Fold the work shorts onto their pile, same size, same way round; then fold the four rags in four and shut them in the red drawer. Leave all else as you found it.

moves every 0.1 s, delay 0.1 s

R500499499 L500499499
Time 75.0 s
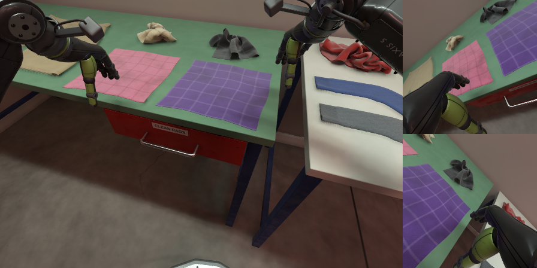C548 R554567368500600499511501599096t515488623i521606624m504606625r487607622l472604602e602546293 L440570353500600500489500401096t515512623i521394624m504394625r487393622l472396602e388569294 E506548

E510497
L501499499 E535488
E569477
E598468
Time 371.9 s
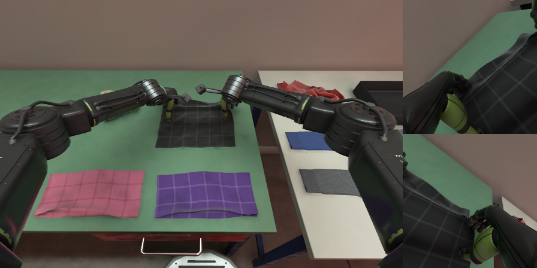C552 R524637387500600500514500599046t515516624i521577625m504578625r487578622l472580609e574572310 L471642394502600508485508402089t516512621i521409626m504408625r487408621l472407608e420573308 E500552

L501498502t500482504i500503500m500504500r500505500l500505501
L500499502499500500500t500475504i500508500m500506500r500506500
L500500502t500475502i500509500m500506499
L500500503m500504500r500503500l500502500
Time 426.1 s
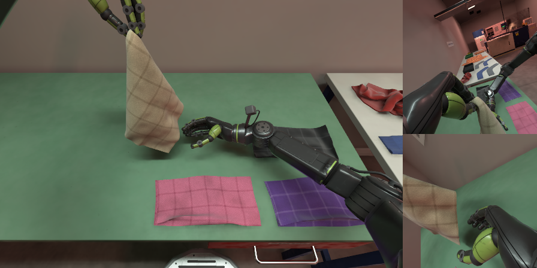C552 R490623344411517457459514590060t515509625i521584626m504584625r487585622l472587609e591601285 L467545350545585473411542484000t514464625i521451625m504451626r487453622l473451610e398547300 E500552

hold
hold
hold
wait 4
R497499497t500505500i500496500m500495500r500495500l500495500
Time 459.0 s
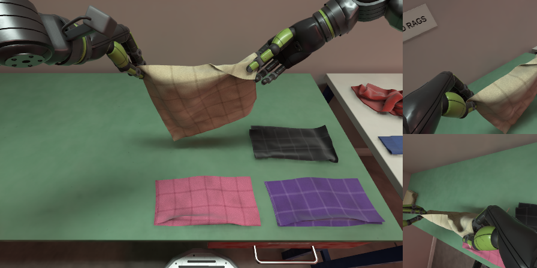C552 R526560342422534447481567571000t515541625i521552626m504549627r487547622l472549609e612529287 L466561345527593526490529405000t515461625i521449626m504451626r487453622l472451609e380534279 E500552

L500495500
L500498499500499501500
hold
hold
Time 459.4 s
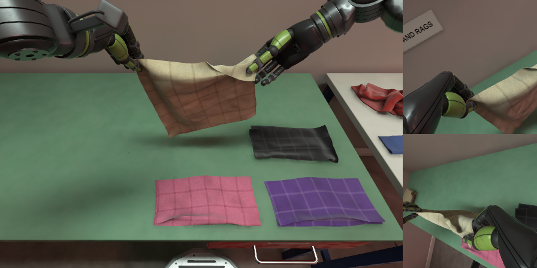C552 R526560342423535446481567571000t515541625i521552626m504549627r487547622l472549609e612530287 L466560345523593528493531405000t515461625i521449626m504451626r487453622l472451609e381533280 E500552

hold
hold
hold
hold
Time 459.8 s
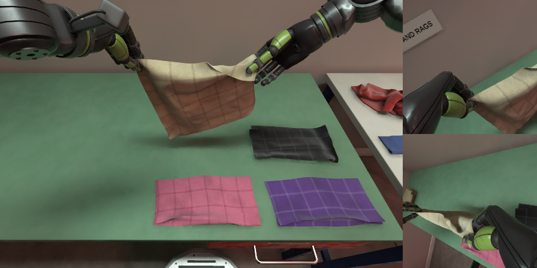C552 R526560342423535447481567571000t515541625i521552626m504549627r487547622l472549609e612530287 L466560345523593528493531405000t515461625i521449626m504451626r487453622l472451609e381533280 E500552

hold
hold
hold
hold
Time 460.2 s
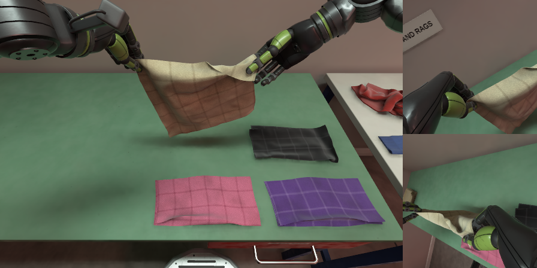C552 R526560342423535447481567571000t515541625i521552626m504549627r487547622l472549609e612530287 L466560345523593528493531405000t515461625i521449626m504451626r487453622l472451609e381533280 E500552

hold
hold
hold
hold
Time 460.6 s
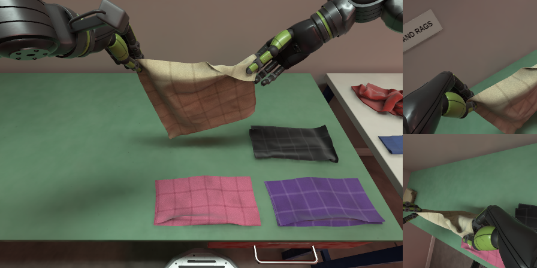C552 R526560342423535447481567571000t515541625i521552626m504549627r487547622l472549609e612530287 L466560345523593528493531405000t515461625i521449626m504451626r487453622l472451609e381533280 E500552

hold
hold
hold
hold
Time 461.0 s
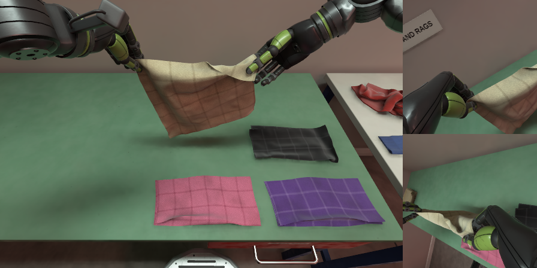C552 R526560342423535447481567571000t515541625i521552626m504549627r487547622l472549609e612530287 L466560345523593528493531405000t515461625i521449626m504451626r487453622l472451609e381533280 E500552

hold
R499499509501500500500 L499499511
R499499520501501500500 L498499525500500501500
R498501532501503499500 L497500539
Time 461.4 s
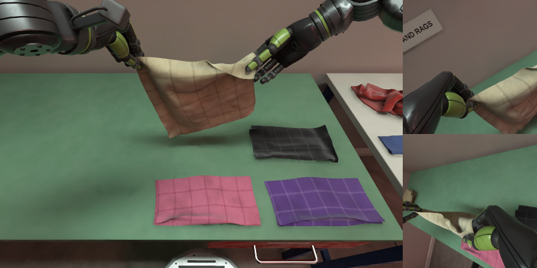C552 R526560347423535447481567572000t515541625i521552626m504549627r487547622l472549609e609530290 L465560351523593528492531405000t515461625i521449626m504451626r487453622l472451609e382533283 E500552

R498501540502504499500e479510523 L497500547500501502500
R498503540502505499500e477514524 L497501547500501502500e517499520
R498504536501505499500 L497501544500500502500e518499519
R498504532501505499500 L497501539e517499517
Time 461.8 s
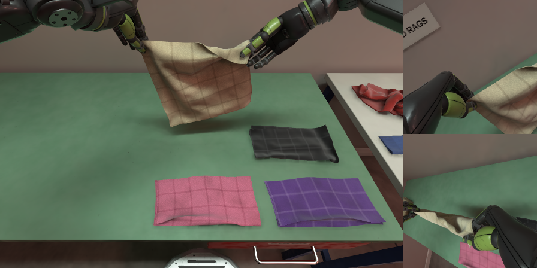C552 R525562364420538453487565575000t515541625i521552626m504549627r487547622l472549609e600534299 L464561371520594527491529405000t515461625i521449626m504451626r487453622l472451609e389533290 E500552

R499505529502504499500 L497501535500500501500
R499506527502504499500 L498502532500500502500
R499508525502505499500 L498504529
R499509521502505499500 L498505526500500502500
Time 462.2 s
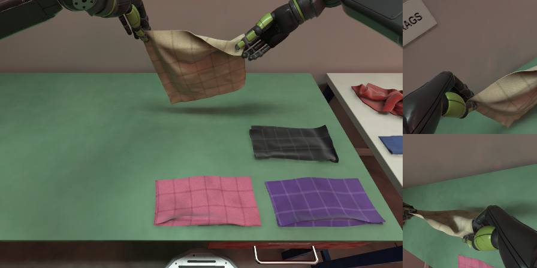C552 R525565376419540458492564576000t515541625i521552626m504549627r487547622l472549609e592535304 L463562385518595526490528405000t515461625i521449626m504451626r487453622l472451609e395533295 E500552

R499509518502505499500 L499505523
R499509516502505499500 L499504519501500502500
R500510513502504499500 L499506515500500502500
R500511510502504499500 L499506512500500502500
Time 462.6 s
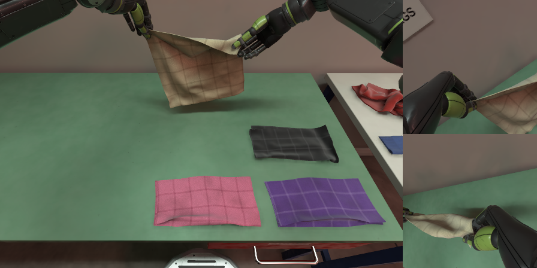C552 R524570386416543465499562579000t515541625i521552626m504549627r487547622l472549609e585539308 L462566396515596525489527404000t515461625i521449626m504451626r487453622l472451609e402535301 E500552

R500511507502505499500 L499507510500500502500
R500512505502505499500 L499508507500500502500
R501513503502504499500 L500509504500500502500e507501504
R500515500e500506500 L501510500500500503500
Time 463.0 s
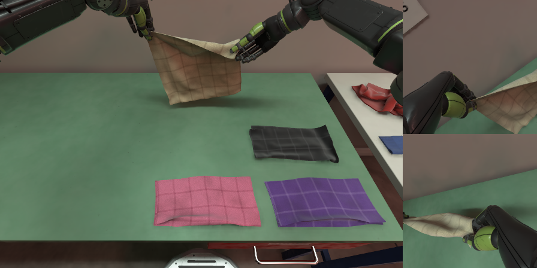C552 R524575389415544471504560580000t515541625i521552626m504549627r487547622l472549609e585541308 L462569399513596525488526404000t515461625i521449626m504451626r487453622l472451609e404536303 E500552

R500517496e500506502 L501513497500498503500
R501521493499499500500 L501521492501497504500
R501526490498497500500 L501526487501496505500
R501525488497496500500 L500525484501496505500
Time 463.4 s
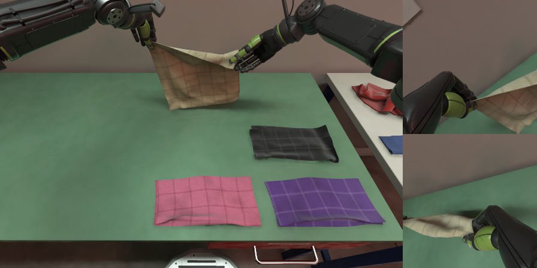C552 R525586387416544470503561580000t515541625i521552626m504549627r487547622l472549609e587545308 L462579397506596526490526404000t515461625i521449626m504451626r487453622l472451609e404538303 E500552

R501521487497496499500 L500523482500497503500
R501517486498495499500 L500521480500498501500
R501515484498494499500 L500519479500498500500
R501514483497493499500 L500518477500498500500
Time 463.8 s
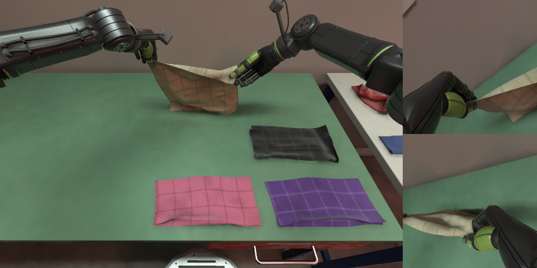C552 R525594382418544463499563577000t515541625i521552626m504549627r487547622l472549609e588549308 L462587390502596526492526404000t515461625i521449626m504451626r487453622l472451609e401541302 E500552

R501514483497494499500 L500518477500498500500
R500514483498494499500 L501518477500498500500e495506497
R501514482498494499500e502504499 L500518477500498500500
R501515482497494499500e500504499 L500518478501498500500
